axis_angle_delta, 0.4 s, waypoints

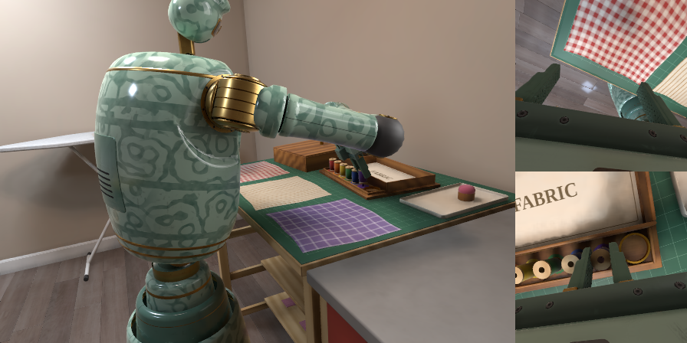R 579 -168 837, 40 -18 -90, -37 -93 2, 24. L 397 375 948, 0 0 -100, 0 -100 0, 110. Base. Camera -301 -858 1164, 55 79 -26, 80 -59 -8

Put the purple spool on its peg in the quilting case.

right position: -0.1 0.1 -1.1; gripper: 2.0
left position: 0.0 0.0 0.0
